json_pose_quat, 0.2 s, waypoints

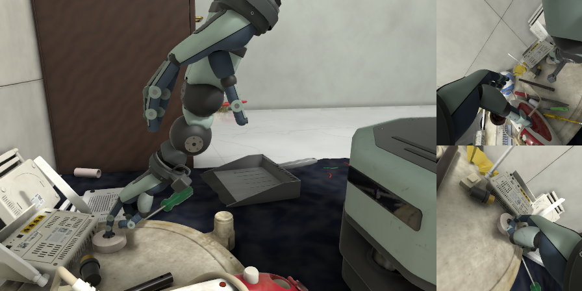R 569 -204 62, 0 0 -100, 98 -19 0, 0, tips 27 65 79, 24 92 101, 5 33 54, -8 32 49. L 466 -39 297, 0 0 -100, -100 0 0, 81, tips 13 10 103, 18 -89 104, 3 -89 105, -11 -90 102. Camera 487 325 368, -11 -95 -27, -99 12 -1
{"right": {"position": [0.569, -0.204, 0.062], "rotation": [0.001, 0.771, 0.637, -0.001], "gripper": 0.000, "thumb": [0.027, 0.065, 0.079], "index": [0.024, 0.092, 0.101], "middle": [0.005, 0.033, 0.054], "ring": [-0.008, 0.032, 0.049]}, "left": {"position": [0.466, -0.039, 0.297], "rotation": [0.000, 0.707, -0.707, -0.001], "gripper": 0.081, "thumb": [0.013, 0.010, 0.103], "index": [0.018, -0.089, 0.104], "middle": [0.003, -0.089, 0.105], "ring": [-0.011, -0.090, 0.102]}}

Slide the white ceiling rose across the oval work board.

{"right": {"position": [0.568, -0.204, 0.061], "rotation": [0.000, 0.771, 0.637, -0.002], "index": [0.024, 0.091, 0.102], "middle": [0.005, 0.033, 0.053]}}
